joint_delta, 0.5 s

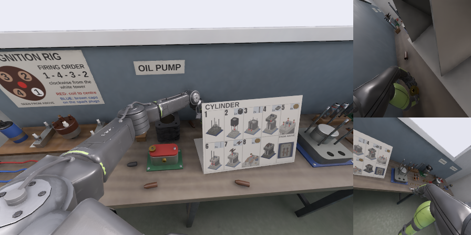R joints 5 88 40 105 91 -98 14, 364 -472 370, 0 0 -100, 100 0 0, 96, tips 15 -12 123, 21 106 124, 4 106 125, -13 107 122, -28 104 102. L joints 70 22 -74 46 92 -51 -43, 662 141 19, 7 4 -100, -57 82 0, 20, tips 15 -28 124, 24 -63 126, 6 -63 126, -9 -40 60, -21 -40 54. Torso joints 398. Base. Head 28 42. Camera 97 36 573, 65 35 -67, 47 -88 0

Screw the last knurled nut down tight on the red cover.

R500499500499499500499500 L502690497812514450549485t501486496i499507498m500508497r499499497l500498498 B500500500
